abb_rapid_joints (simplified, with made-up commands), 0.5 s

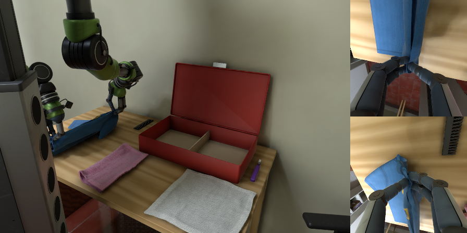R joints 28 -5 80 56 -68 87, 453 -291 93, 16 16 -97, -69 -69 -22, 0, tips 0 -7 142, 12 9 145, -12 9 145. L joints -60 -9 89 27 -74 99, 222 -62 92, 16 16 -97, -68 -69 -22, 0, tips 0 5 142, 12 -7 144, -12 -7 144. Torso joints 816. Base. Camera -679 -292 527, 89 -24 -39, -25 -97 2
T_ROB_R: MoveAbsJ [28.1,-4.8,79.7,55.6,-67.7,87.3], v10, fine, tool0;
T_ROB_R: g_MoveTo 0.0;
T_ROB_R: Set_thumb [0.0,-7.1,142.1];
T_ROB_R: Set_index [11.5,8.9,144.6];
T_ROB_R: Set_middle [-11.5,9.2,145.0];
T_ROB_L: MoveAbsJ [-60.1,-9.0,89.2,27.1,-74.1,99.5], v10, fine, tool0;
T_ROB_L: g_MoveTo 0.0;
T_ROB_L: Set_thumb [0.0,5.4,141.6];
T_ROB_L: Set_index [11.5,-6.9,144.5];
T_ROB_L: Set_middle [-11.5,-7.4,144.4];
Set_torso [815.7];
Set_base [0.0,0.0,0.0];

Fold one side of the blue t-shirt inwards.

T_ROB_R: MoveAbsJ [36.6,-3.2,69.8,63.3,-71.5,73.0], v80, fine, tool0;
T_ROB_R: Set_thumb [0.0,10.0,132.9];
T_ROB_R: Set_index [11.5,-5.2,138.5];
T_ROB_R: Set_middle [-11.5,-5.4,138.5];
T_ROB_L: MoveAbsJ [-69.2,-4.8,79.9,20.7,-67.3,107.9], v80, fine, tool0;
T_ROB_L: Set_thumb [0.0,-10.4,132.6];
T_ROB_L: Set_index [11.5,5.9,138.0];
T_ROB_L: Set_middle [-11.5,5.8,138.0];
Set_base [0.1,0.1,0.0];
